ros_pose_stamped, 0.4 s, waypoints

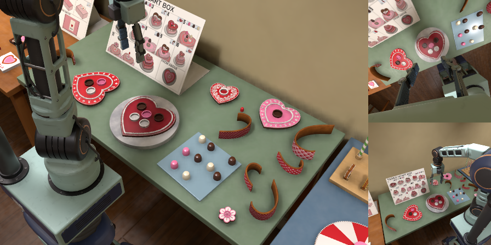R 388 129 323, 0 1 -100, -18 -98 0, 72. Base. Camera -253 -627 1074, 51 44 -74, 65 -76 -1
pose: {position: {x: 0.3883, y: 0.1293, z: 0.3232}, orientation: {x: -0.996, y: 0.091, z: 0.002, w: 0.003}}
gripper: {position: 0.0716}
base: {forward: 0.0000, left: 0.0000, turn_left: 0.000}

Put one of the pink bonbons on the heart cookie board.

pose: {position: {x: 0.3896, y: 0.0287, z: 0.1931}, orientation: {x: -0.978, y: 0.209, z: 0.000, w: 0.001}}
gripper: {position: 0.0377}
base: {forward: -0.0001, left: 0.0002, turn_left: 0.000}
